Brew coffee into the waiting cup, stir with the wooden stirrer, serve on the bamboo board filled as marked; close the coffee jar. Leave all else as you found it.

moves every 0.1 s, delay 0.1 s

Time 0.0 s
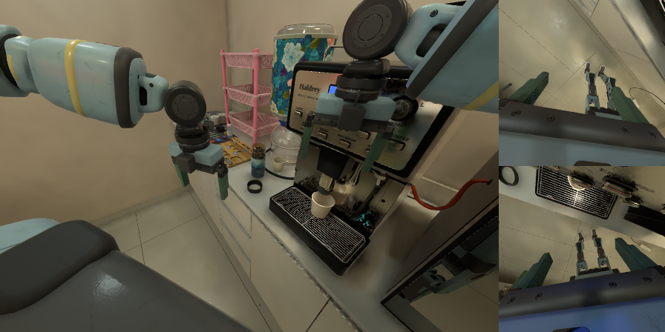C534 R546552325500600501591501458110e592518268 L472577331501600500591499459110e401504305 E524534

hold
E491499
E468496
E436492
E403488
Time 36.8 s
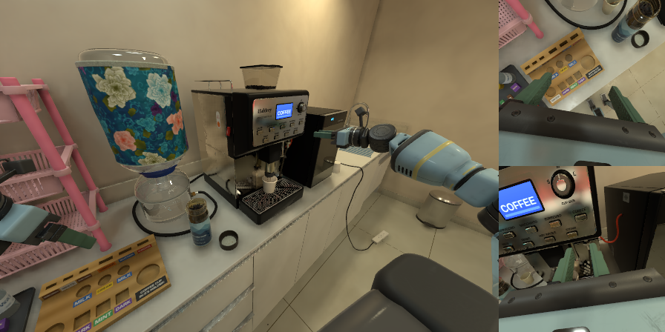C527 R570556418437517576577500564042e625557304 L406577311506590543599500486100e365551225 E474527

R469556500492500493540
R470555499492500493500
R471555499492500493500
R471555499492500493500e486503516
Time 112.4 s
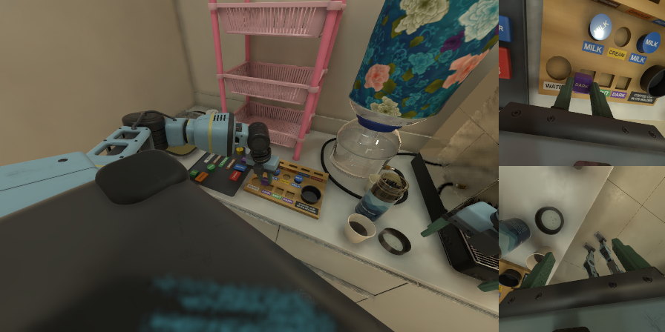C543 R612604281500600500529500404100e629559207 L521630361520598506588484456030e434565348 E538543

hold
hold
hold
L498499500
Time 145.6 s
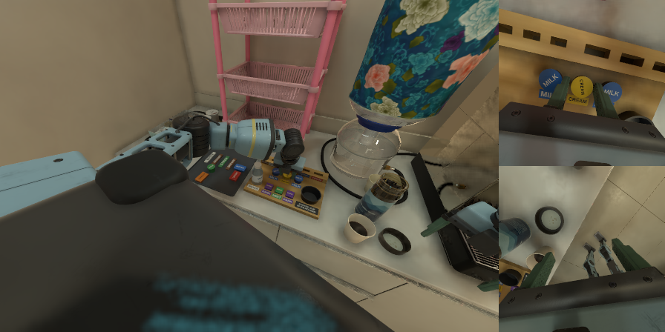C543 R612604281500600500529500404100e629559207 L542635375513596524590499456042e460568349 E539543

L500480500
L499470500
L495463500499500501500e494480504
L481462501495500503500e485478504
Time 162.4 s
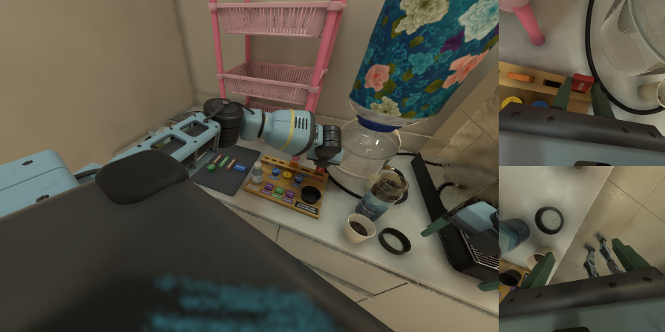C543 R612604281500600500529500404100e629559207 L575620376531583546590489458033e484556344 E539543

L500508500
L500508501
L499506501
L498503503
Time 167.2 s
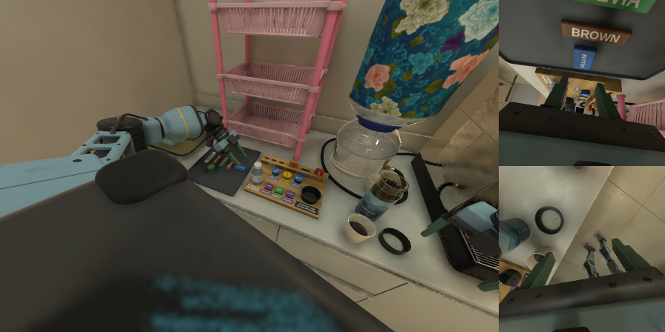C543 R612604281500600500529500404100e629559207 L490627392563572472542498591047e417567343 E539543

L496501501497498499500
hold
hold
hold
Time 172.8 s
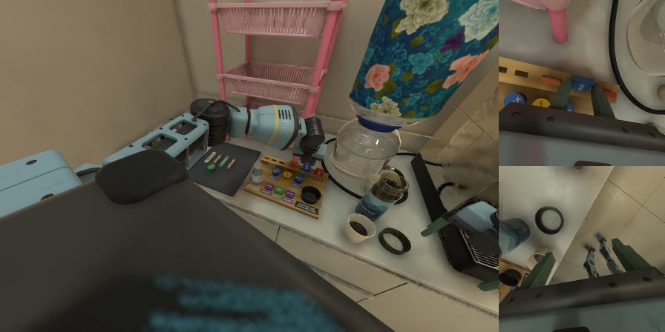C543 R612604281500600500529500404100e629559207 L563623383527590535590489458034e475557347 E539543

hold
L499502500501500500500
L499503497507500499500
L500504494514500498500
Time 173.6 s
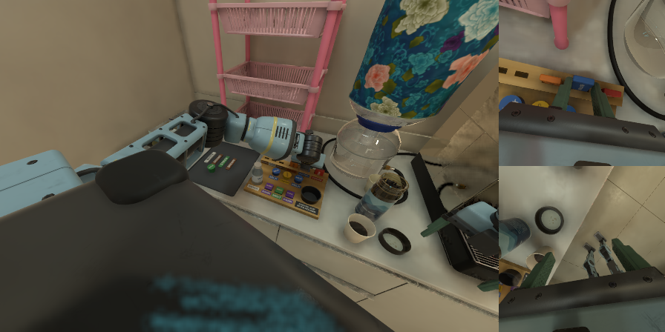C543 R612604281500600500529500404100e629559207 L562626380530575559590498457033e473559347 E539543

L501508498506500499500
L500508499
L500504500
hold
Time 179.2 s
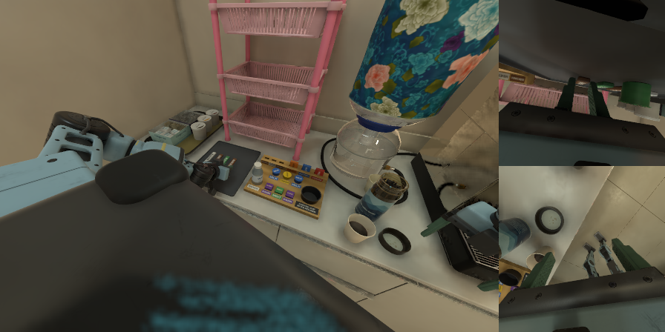C543 R612604281500600500529500404100e629559207 L476637392535553577409500541020e400559334 E539543

L500500500500500500497
hold
L500498500
L500490500
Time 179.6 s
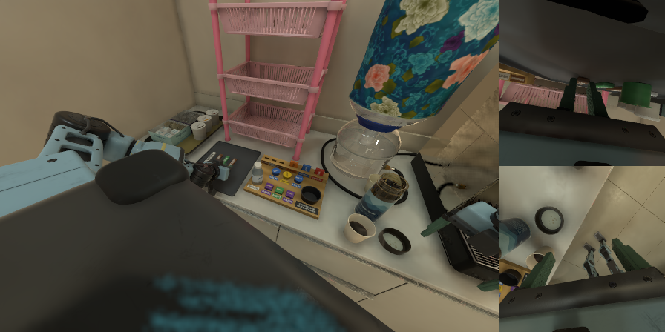C543 R612604281500600500529500404100e629559207 L476637392535553577409500541019e400559334 E539543

L501481500500499500500
L503477502498494497500
L506477504496489493500
L508482505494482490500
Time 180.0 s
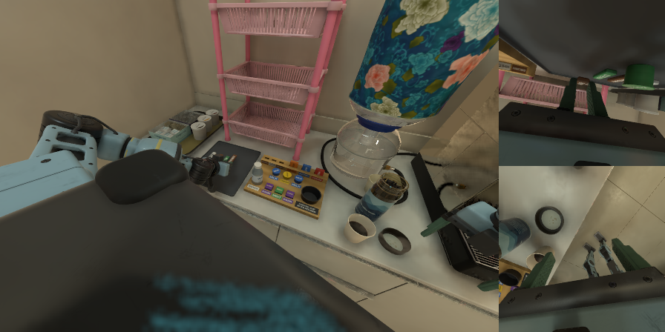C543 R612604281500600500529500404100e629559207 L477629393532554578406504535019e398557333 E539543

L511487506493477487500
L512490506492475485500
L512491506491474485500
L512491506491474485500
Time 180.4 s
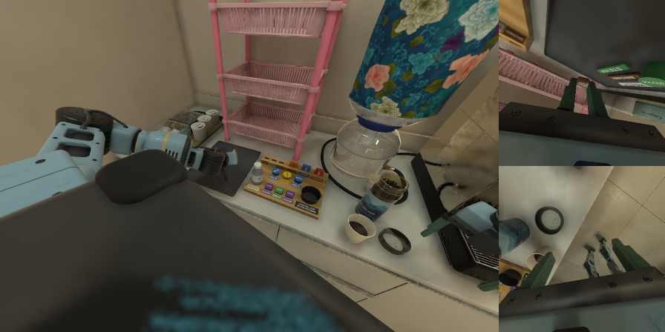C543 R612604281500600500529500404100e629559207 L482623395516558580404526500019e407557339 E539543

L512491506492475485500
L512491505492475486500e525496513
L513491505491475486500
L514492505491475485500
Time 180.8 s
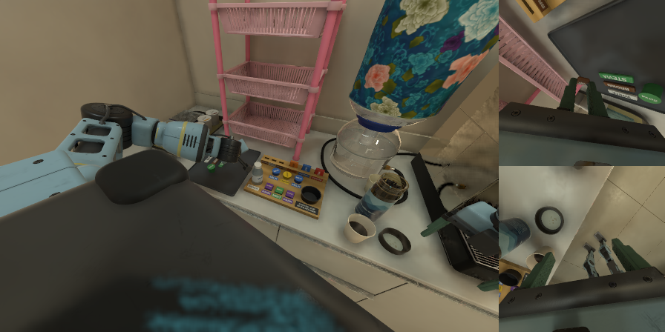C543 R612604281500600500529500404100e629559207 L488618398498569573423545455019e418556345 E539543

L514493504492475485500
L514493504492475485500
L514492504491475485500
L514493503491475485500
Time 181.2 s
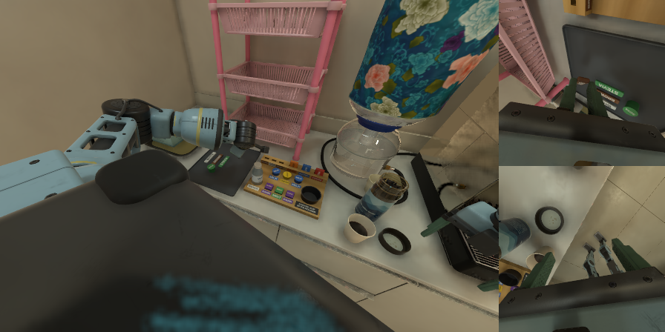C543 R612604281500600500529500404100e629559207 L494615400489580560459551425019e428556348 E539543

L514494503492474486500e521497505
L515494503492474486500
L516493504492475485500
L515495503492475485500
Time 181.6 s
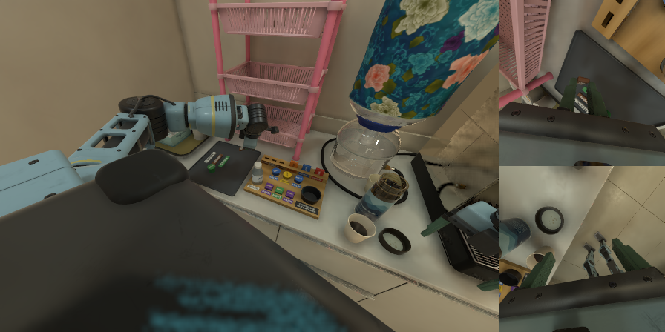C543 R612604281500600500529500404100e629559208 L501612401488589544503544410019e437556350 E539543

L515495503492475485500
L517494503492476485500
L517494504492475485500
L517494504491475485500e513499502
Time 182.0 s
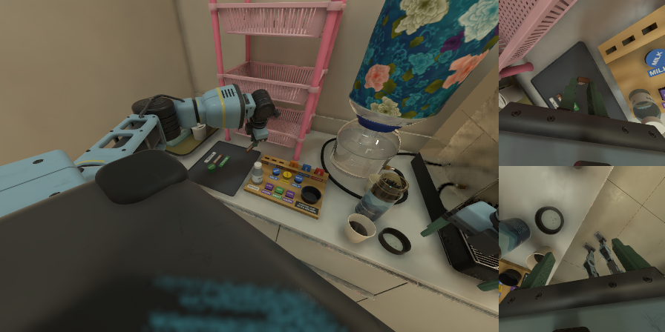C543 R612604281500600500529500404100e629559207 L508610402494595530541529414019e444557351 E539543

L517495504491475485500e512499501
L517494504492475485500e510501500
L518493504493475485500e508502500
L516498503492475485500e506504500
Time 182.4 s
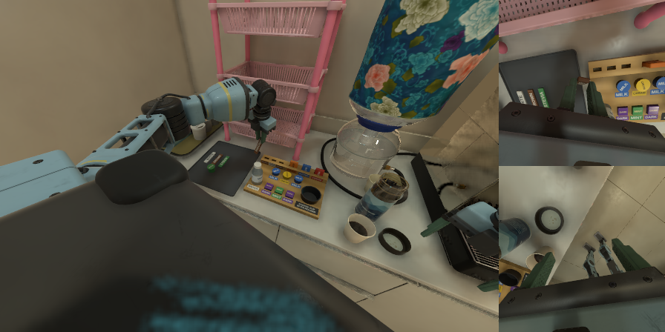C543 R612604281500600500529500404100e629559207 L515607404508598517575505435019e448557351 E539543

L514503503492477486500
L510510503495485491500
L506520502498494496500
L504515501
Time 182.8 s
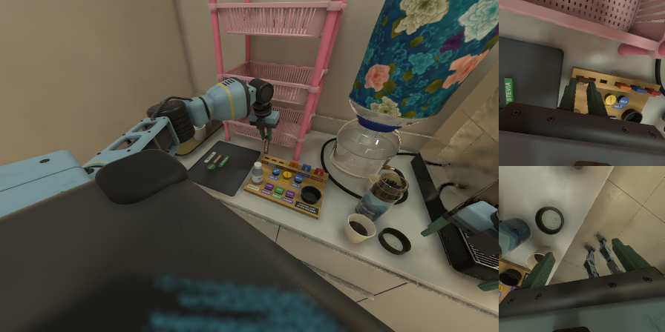C543 R612604281500600500529500404100e629559207 L521612405521597511590485459019e450561351 E539543

hold
L500500500
hold
hold
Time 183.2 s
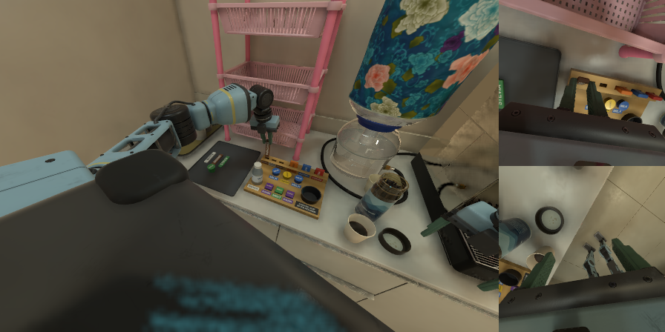C543 R612604281500600500529500404100e629559207 L521613405521597511590485459019e450561351 E539543

hold
L501497500500499501500
L502495500
L502500500500499501500
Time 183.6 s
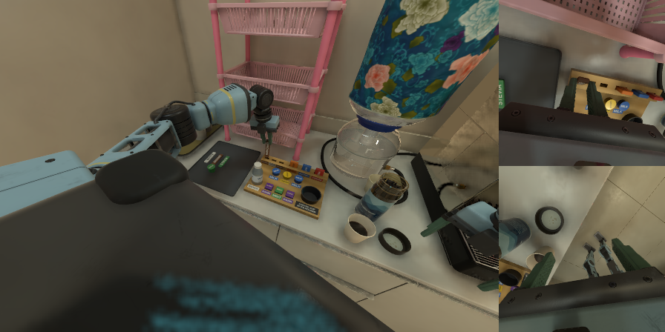C543 R612604281500600500529500404100e629559207 L522612405521597511590486460019e451561351 E539543

L501507500
L500508500
L499505501
L498502504
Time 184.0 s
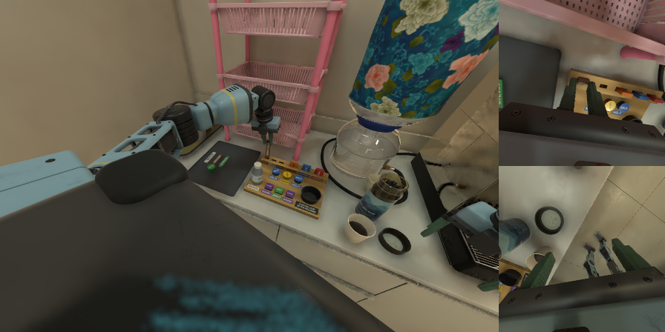C543 R612604281500600500529500404100e629559207 L522614406520597511591486460019e452562350 E539543

L498501505
L499502502
L500502499502500500500
L500502494509500499500
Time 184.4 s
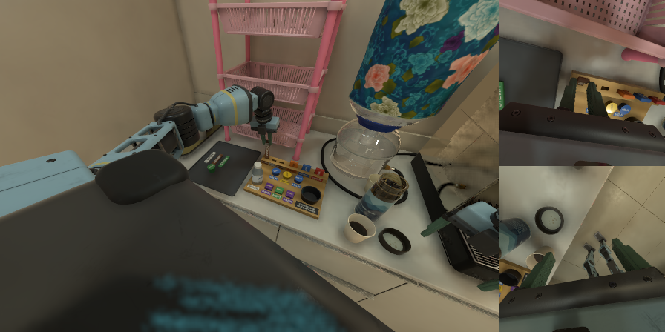C543 R612604281500600500529500404100e629559207 L521615407520597511591486460019e452562350 E539543

L500502490515500499500
L499503488518500499500
L500504488518500498500
L500507490516501498500
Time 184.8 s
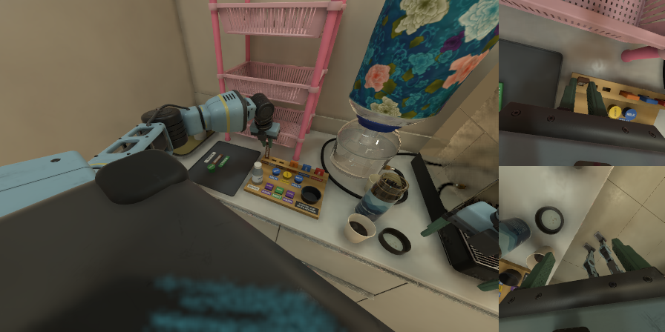C543 R612604281500600500529500404100e629559207 L521616402521591536591495458019e440564350 E539543

L500508493512501499500
L500508496507500499500
L500507499e499500500
L500505499
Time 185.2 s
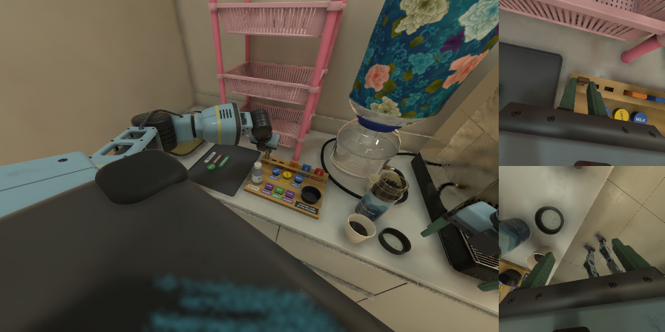C543 R612604281500600500529500404100e629559207 L521619400523585547591499458019e437565349 E539543

hold
L500500500
hold
L500500500500500500507
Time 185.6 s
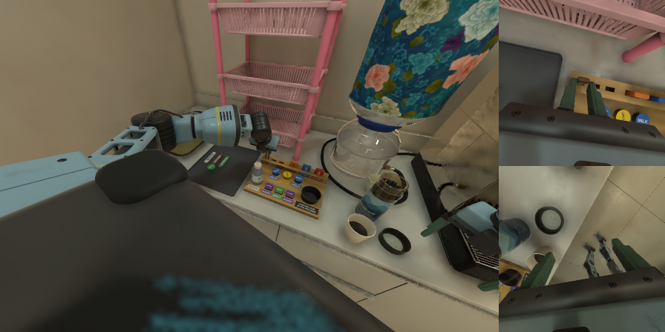C543 R612604281500600500529500404100e629559207 L521620400523585547591499458019e437565349 E539543

hold
hold
hold
L500497500
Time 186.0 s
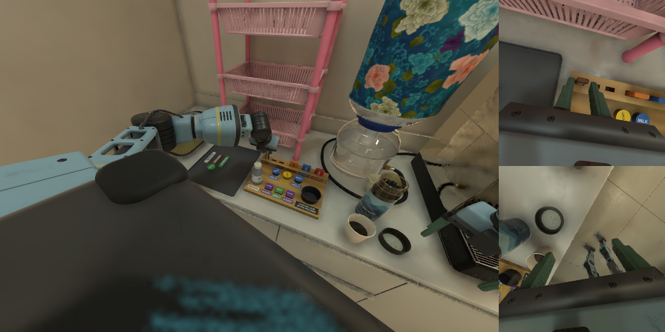C543 R612604281500600500529500404100e629559207 L521620400523585547591499458026e436565349 E539543

L500485500
L499473500500501501500
L494474501501505504500
L488482501503511508500
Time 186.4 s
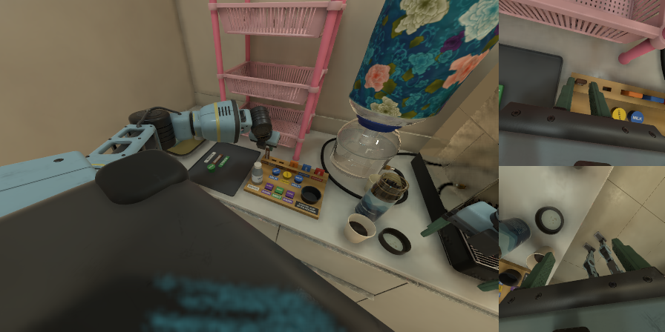C543 R612604281500600500529500404100e629559207 L520611400522585547589502454026e435562349 E539543

L482492502506517512500
L478500502507521515500
L476504502507523517500
L475504503507523517500
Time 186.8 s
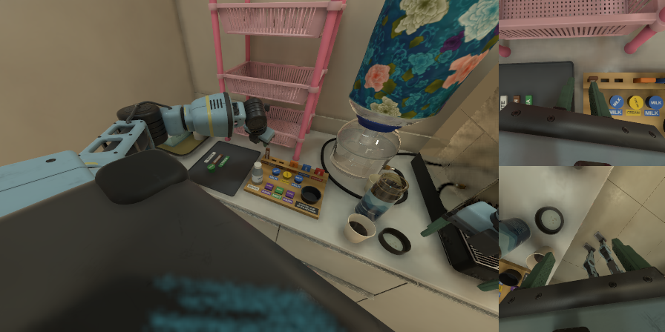C543 R612604281500600500529500404100e629559207 L512610400519585549572522435026e429559348 E539543

L475505502507523517500
L476505502507523517500
L476505502507523516500e481494494
L475505502507523516500e480493493
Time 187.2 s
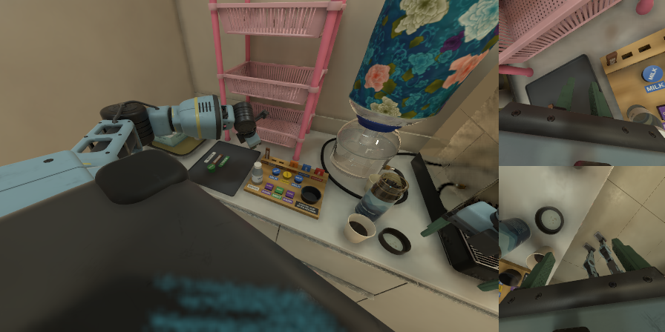C543 R612604281500600500529500404100e629559207 L500612401515583553532547418026e420557345 E539543

L474505503508523517500
L473505503508523517500
L472507502507523516500
L472508502507523516504
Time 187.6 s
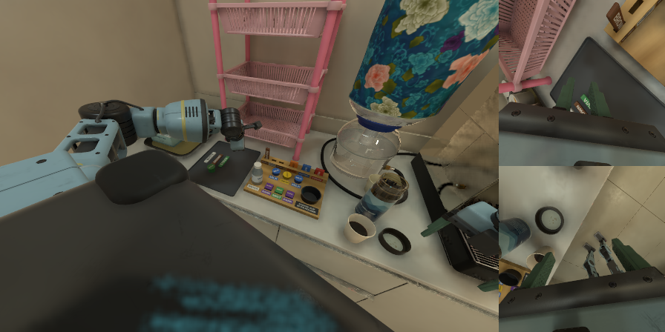C543 R612604281500600500529500404100e629559207 L489614402514580558494559419026e411556341 E539543

L474507502507523517500
L476506502507523517500
L478506502507523517500
L479507502507523517500
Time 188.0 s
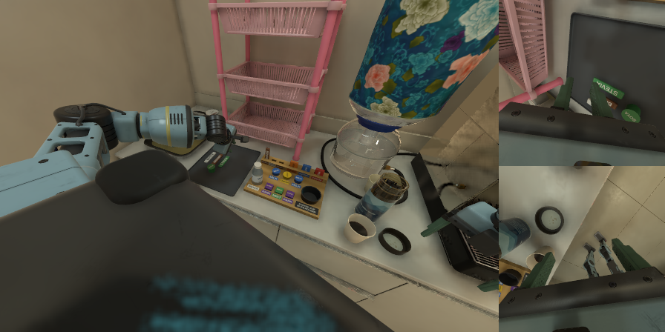C543 R612604281500600500529500404100e629559207 L478617403515577562453560436030e402556336 E539543

L480506502507524516500
L480506501507524516500
L479507501508523517500
L479507502508523517500
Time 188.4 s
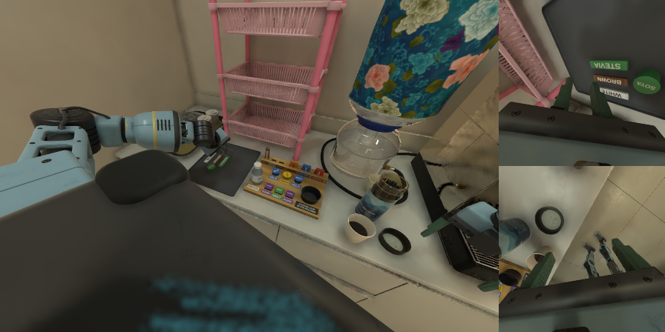C543 R612604281500600500529500404100e629559207 L469620404519574564420550466030e395555331 E539543

L478507502507523516500
L478508501507523516500
L478508501507523516500
L478508501507523516500
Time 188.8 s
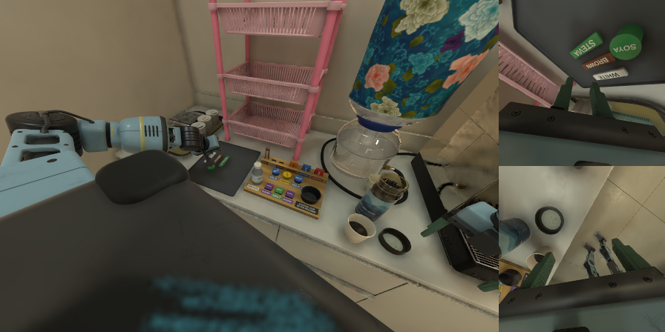C543 R612604281500600500529500404100e629559207 L459623405523572566404529502030e390555325 E539543

L478508501507522516500
L480508501506520515500
L485506501505515511500
L490503501503510507500
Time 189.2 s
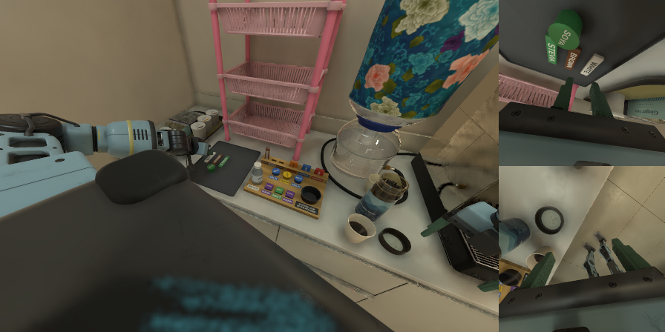C543 R612604281500600500529500404100e629559207 L450627405527571565406505534030e386554321 E539543

L496502500501505503500
hold
hold
hold
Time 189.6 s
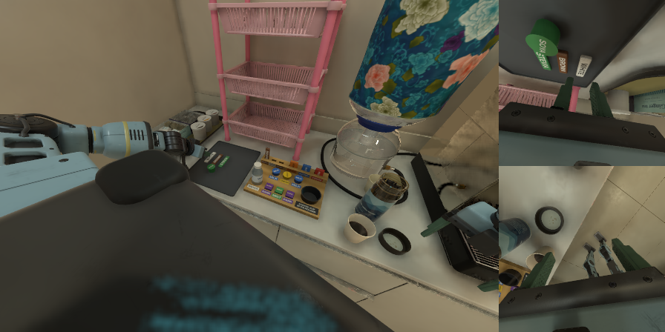C543 R612604281500600500529500404100e629559207 L449627405529571565409500540030e385553321 E539543

L502510501
L503520502
L502523502
L501519501
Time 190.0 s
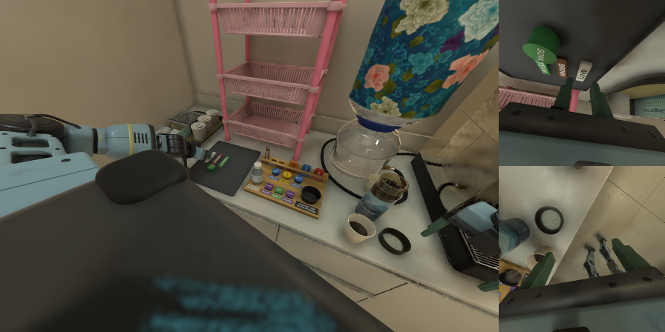C543 R612604281500600500529500404100e629559207 L449634406529571565408500540030e388555324 E539543

L500512500500500501500
L500504499500500501497
L500500500500500500500
L499499500500500500497
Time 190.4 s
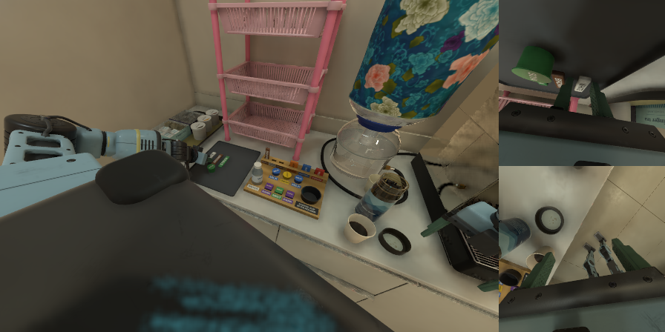C543 R612604281500600500529500404100e629559207 L450637406528571565409500540027e389556325 E539543

hold
L500500500500500500497
hold
L500500500500500500497
